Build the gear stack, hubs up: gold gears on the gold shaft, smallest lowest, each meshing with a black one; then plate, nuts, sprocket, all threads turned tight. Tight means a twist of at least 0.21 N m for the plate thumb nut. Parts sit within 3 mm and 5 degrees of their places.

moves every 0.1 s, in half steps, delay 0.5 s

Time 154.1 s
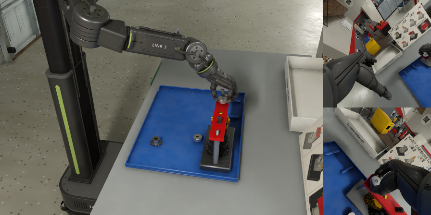C535 R543660489500600500600500497021t513523604i520557605m505557605r492534554l482533549e449591481 L532575552500600500402500522081t513510603i518411604m503410605r489410602l476412586e497518633

hold
R498496502500502498500t500520493i499491498r500500498l500500498
R496496503500518498500
R496496503500536500500
R498496500500550500500t501519494r500501498l500501499
R498496500500554500500t502518494m500489496
R498496498500554498500l500501499e513508508
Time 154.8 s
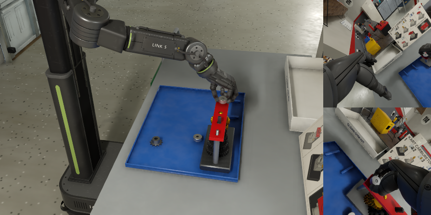C535 R543660489500600500600500497021t514523604i520556605m505556605r492534550l482534545e449591481 L532575552500600500402500522081t513510603i518411604m503410605r489410602l476412586e497518633

R496496499500550498500t505520494r500501499
R496496499500542500500t507521493i497491497m500488495
R496496499500534500500t509523492i497490497m500487495r499501500
R496496499498520500500
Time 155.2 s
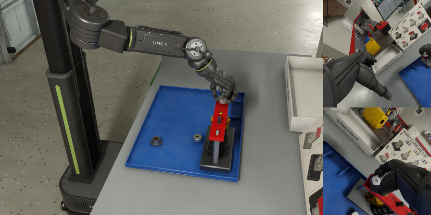C535 R543660489500600500598500479020t511524604i521556605m505557605r492534548l482534544e449592481 L532575552500600500402500522081t513510603i518411604m503410605r489410602l476412586e497518633

R496496499498510500500t510523492
R496496499
Rt511522492i497491497
hold
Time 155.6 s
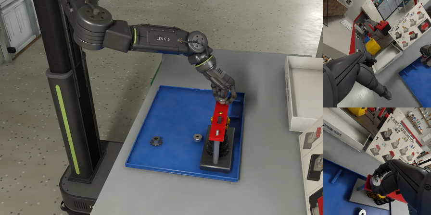C535 R543659489501600501587500450019t508524604i521555605m505557605r492535547l482535543e451593482 L532575552500600500402500522081t513510603i518411604m503410605r489410602l476412586e497518633

Rt509516496i498493498m499491497
Rt503506499i499498499m499497499
Rt499500500i500501500m500501500
Rt499499500i500501500m500501500
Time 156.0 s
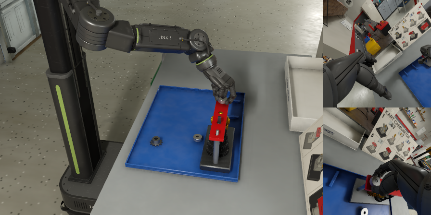C535 R543659489501600500582499443019t508524604i521555605m506557605r491536547l482535543e452594483 L532575552500600500402500522081t513510603i518411604m503410605r489410602l476412586e497518632

Rt499499500i500501500m501503500
Rt499498500i500501500m500503500
Rt500494500i500505500m500506500r500500501l500500501
Rt502492500i499508500m499506500r500499504l500499503
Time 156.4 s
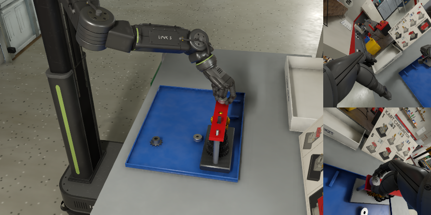C535 R543659489501600500582499443021t509523604i521556605m506557606r491536547l482535543e452594483 L532575552500600500402500522081t513510603i518411604m503410605r489410602l476412586e497518632

Rt503494500i499505500r500499503
Rt503497500r500499505l501499504
Rt502499500l500500503
Rt502500500r500499504
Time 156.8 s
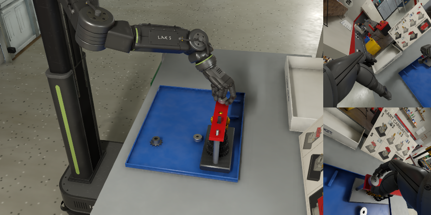C535 R542659489501600500582499442025t508521604i521559605m506559606r491536547l482535543e452594483 L532575552500600500403500522081t513510603i518411604m503410605r489410602l476412586e497518632

R498498502500498500500r500500502l500500501
R498498502500488500500m500499500r500500502l501500501
R499498504500474500500
R499498504500458500500
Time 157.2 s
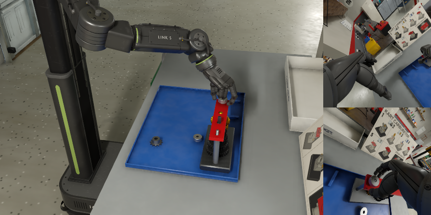C535 R542659489501600500582499442038t511514604i520565605m506565606r491534551l482534546e452594483 L532575552500600500402500522081t513510603i518411604m503410605r489410602l476412586e497518633

R499498504500446500500l500499501
R499498504500440500500
R499498504500442500500
R499496504500452498500
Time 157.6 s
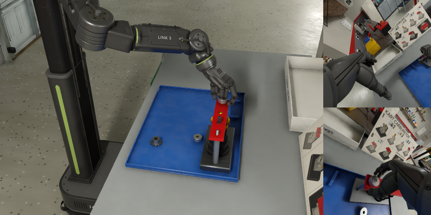C535 R542659489500600500583500444038t512514604i520565605m505565606r491534555l482534549e452594483 L532575552500600500402500522081t513510603i518411604m503410605r489410602l476412586e497518633

R499496504500464498500
R499496504500478498500
hold
R498498502500498500500
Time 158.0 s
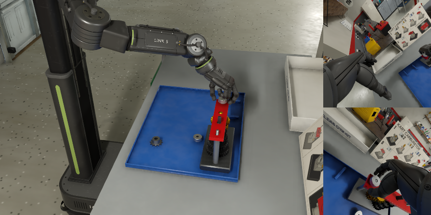C535 R542660489500600500596500472038t513514604i520565605m505564606r491534556l482533550e449592481 L532575552500600500402500522081t513510603i518411604m503410605r489410602l476412586e497518633

hold
hold
Rt500503500i500497500m500497500
Rt500508500i500491500m500491500
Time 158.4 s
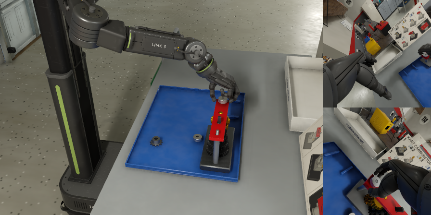C535 R543659490501600500600499497038t513514604i520565605m505564606r491534556l482533550e449591481 L532575552500600500402500522081t513510603i518411604m503410605r489410602l476412586e497518633

Rt500507500i500493500m500493500
Rt501509498i499496499m500495498r500500499l501500499
Rt502519494i498492497m499491496r500500497l501500498
Rt502522493i498490497m499489496
Rl501500498
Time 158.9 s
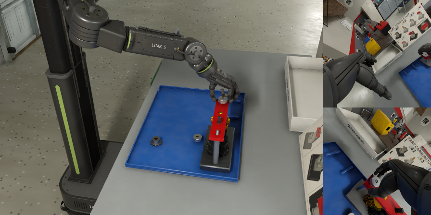C535 R543659489501600500600499498037t513515604i520564605m505564606r491534556l482533550e449591481 L532575552500600500402500522081t513510603i518411604m503410605r489410602l476412586e497518633

Ri499490498m500489496r500500498l501500498
R498496502t502521493r500500498
Rr500500498l500500498
Rr500500498l500500498
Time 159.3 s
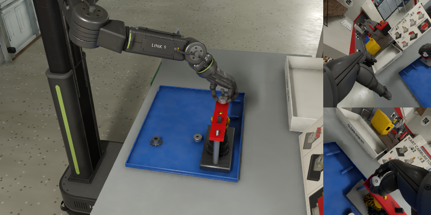C535 R543659489500600500600500498022t513522604i520557605m505557605r491534555l482533549e449591481 L532575552500600500402500522081t513510603i518411604m503410605r489410602l476412586e497518633

hold
R498498502500504500500t501521493r500500498l500501498
R496498503500520502500e509498503
R498498502500540502500
R498498500500552500500t502520493i499491497r500501499l500501499
R498498498498556500500
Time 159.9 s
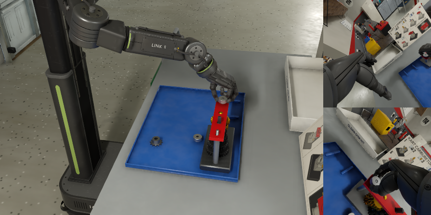C535 R543659490501600500600499498021t513523604i520556605m505557605r492533550l482533545e449591481 L532575552500600500402500522081t513510603i518411604m503410605r489410602l476412586e497518633

R495498497498554500500t504519494i499493498r500501499
R495498497498550500500t506522492i498491497m499487495r500501499
R495498497500542500500t508525491i498490497m499485494
R496498499500534500500t509527489i497488496m499485494r500501499
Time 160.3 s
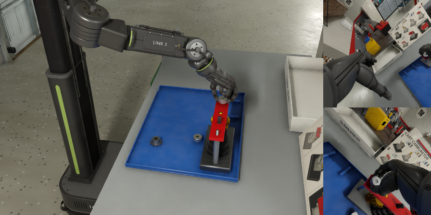C535 R543659490500600501598501482020t511523604i520555605m505557605r492533549l482534544e449591481 L532575552500600500402500522081t513510603i518411604m503410605r489410602l476412586e497518633

hold
R496496499498510500500t510525489r500501499
Rt511525490m499486494
Rt511524490i497489496
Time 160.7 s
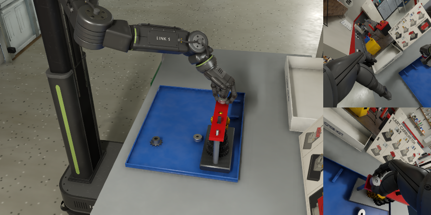C535 R543659490500600500588500452020t508524604i521555605m505557605r492535548l482535543e451593482 L532575552500600500402500522081t513510603i518411604m503410605r489410602l476412586e497518632

Rt512523491m500487495
Rt509517494i498492497m500490496
Rt503506499i499497499m500497499
Rt499500500i499500500m499500500
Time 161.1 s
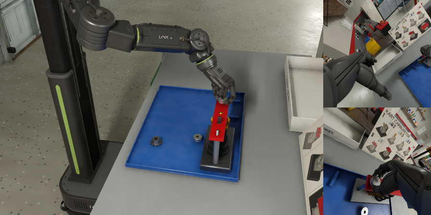C535 R543659490500600500582500442019t508525603i521555605m505557605r492536547l482535543e452594483 L532575552500600500402500522081t513510603i518411604m503410605r489410602l476412586e497518632

Rt499499500i499501500m500501500
Rt500499500i499501500m500502500
Rt500498500i500501500m500503500
Rt501493500i500505500m500506500r500499501l500500501
Rt503492500i499508500m500506500l501498502
Rt503494500r500500504l500499504
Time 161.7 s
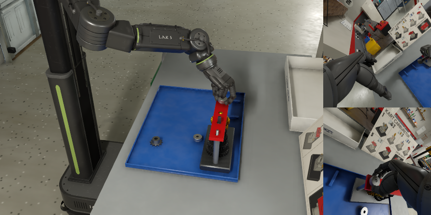C535 R542659489500600500581500442021t508523604i522556605m505557605r492536547l482535543e452594483 L532575552500600500402500522081t513510603i518411604m503410605r489410602l476412586e497518632

Rt503497500i499502500r500499503l500499503
R496496503m501500500r500499506
R492480501500506500500i499499500l500500501
R482466501500514500500r500499504l500500501
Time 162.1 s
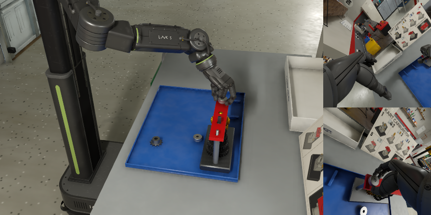C535 R542659489500600500581500442027t508520604i522560605m505561605r492536547l482535543e452594483 L532575552500600500403500522081t513510603i518411604m503410605r489410602l476412586e497518632

R462472500500530500500r500500502l500500501e488486490
R443494499500548500500t501500500l500500501
R437516498500560500500l501500503
R438530493500566502500
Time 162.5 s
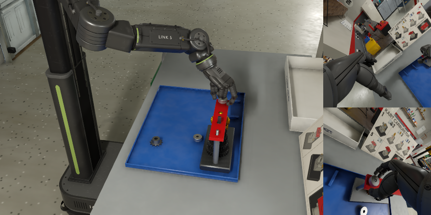C535 R542659489500600500581500442038t511514604i521565605m505565605r492534551l482533547e452594483 L532575552500600500402500522081t513510603i518411604m503410605r489410602l476412586e497518633

R446542492500568502500e516508510
R454552491500568502500e538486512
R464558487498568500500e557472517
R471562484498568500500e565480526
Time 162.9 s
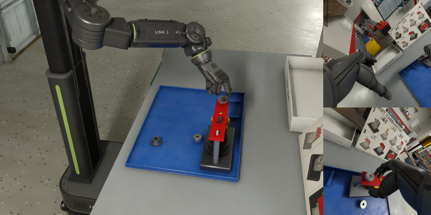C535 R537655489500600500570500429038t512514604i520565605m506564605r492534555l482533548e450592481 L532575552500600500402500522081t513510603i518411604m503410605r489410602l476412586e497518633

R481568481498566502500e567500538
R489572483498558502500e560520545
R494568489498540500500e551522543
R497556494498522500500e540518536
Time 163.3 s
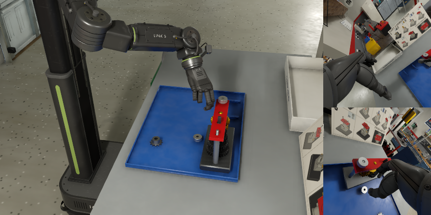C535 R527663487500600501535501406038t512514604i520565605m506564605r492534555l482533550e451593482 L532575552500600500402500522081t513510603i518411604m503410605r489410602l476412586e498518633

R498532498e526510522
R498512502
hold
hold
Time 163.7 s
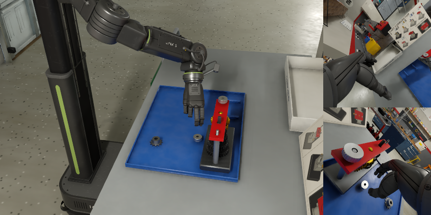C535 R523675484500600501495501400038t512514604i520565605m506564605r492534555l482533550e462592488 L532575552500600500402500522081t513510603i518411604m503410605r489410602l476412586e497518633

hold
R500512502e512504512
R500526502e517508520
R500530502e518512522
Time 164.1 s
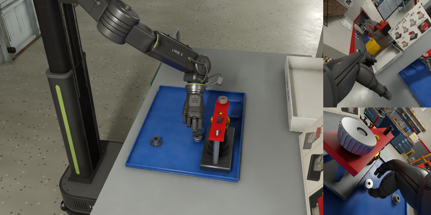C535 R523683483500600500485500401038t512514604i520565605m506564605r492534555l482533550e467594492 L532575552500600500402500522081t513510603i518411604m503410605r489410602l476412586e497518633

R498528502
R498524502
R498520500
R498512502
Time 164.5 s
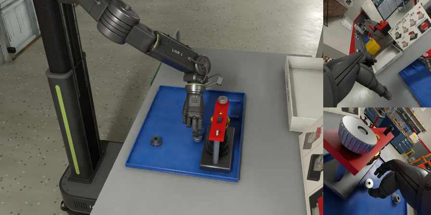C535 R523684483500600500485500401038t512514604i520565605m506564605r492534555l482533550e467594493 L532575552500600500402500522081t513510603i518411604m503410605r489410602l476412586e497518633

R498504502
hold
hold
Rt500502500i500498500m500497500
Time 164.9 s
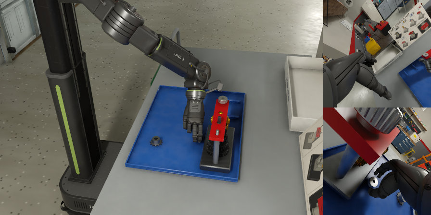C535 R523690483499600500485500401038t512514604i520565605m506564605r492534555l482533550e470597496 L532575552500600500402500522081t513510603i518411604m503410605r489410602l476412586e497518632

Rt500507500i500492500m500492500
Rt500511500i500489500m500489500
Rt500504500i500499500m500499500l500500499
Rt500498500i500499500m500499500l500499500
Rt500502499i500498499m500497499
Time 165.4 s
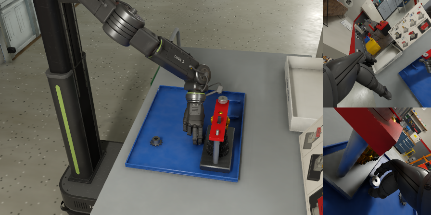C535 R523692483500600500485500401038t512514604i520565605m506564605r492534555l482533550e470598497 L532575552500600500402500522081t513510603i518411604m503410605r489410602l476412586e497518632

Rt501509498i499494499m499493498r500500498l500500498
Rt501514497i499493498m499492497
Rm500494498r500500497l501500498
Rt501513497i499493499m500494498l501500498
Rr500500498
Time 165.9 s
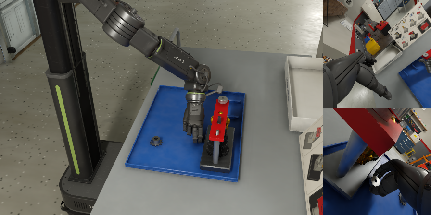C535 R523691483500600500485500401026t512520604i520559605m506558605r492534555l482533550e470598497 L532575552500600500402500522081t513510603i518411604m503410605r489410602l476412586e497518632

Rr500500498l500500498
Rr500500498l500500498
hold
R498496502r499500498l500500498
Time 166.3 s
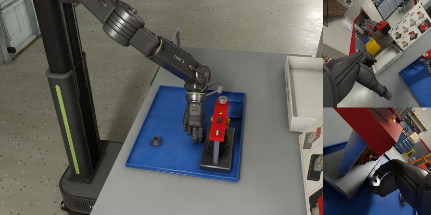C535 R523692483500600500485500401021t513522604i520556605m505555605r492534553l482533548e470598497 L532575552500600500402500522081t513510603i518411604m503410605r489410602l476412586e497518632

R498488502
R498474500500498498500
R495456497500488498500t500513497r500501498l500501499
R492440489500476500500
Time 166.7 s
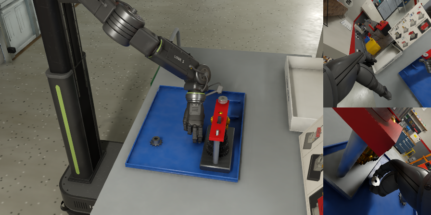C535 R523691483500600500485500401021t513522604i519556605m505555605r492534551l483533545e470598497 L532575552500600500402500522081t513510603i518411604m503410605r489410602l476412586e497518632

R491428479500458500500
R488424474500446500500e451436445
R487422470500438500500
R487422468500434502500
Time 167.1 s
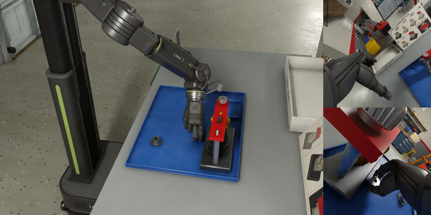C535 R523689482500600500487500401021t513522604i519556605m505555605r491534549l482533544e469597496 L532575552500600500402500522081t513510603i518411604m503410605r489410602l476412586e497518632

R491426467500434502500
R497432466500434500500
R501440465500434500500
R504446463500432500500
